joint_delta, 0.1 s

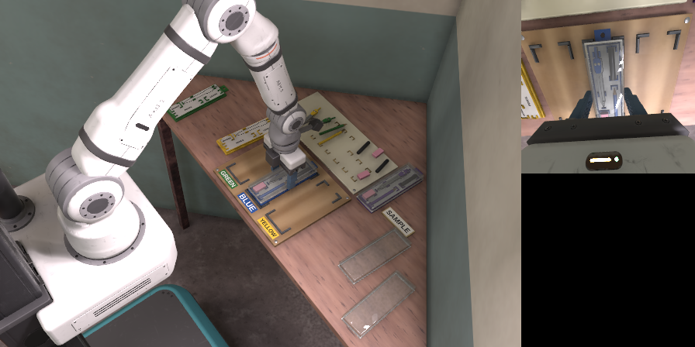R joints 4 43 119 0 18 -1, 508 -31 42, -1 0 -100, -4 -100 0, 57. Torso joints 572. Base. Camera -39 -668 1151, 36 49 -80, 80 -60 0

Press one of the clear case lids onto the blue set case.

R500506499500495500492 B500500500
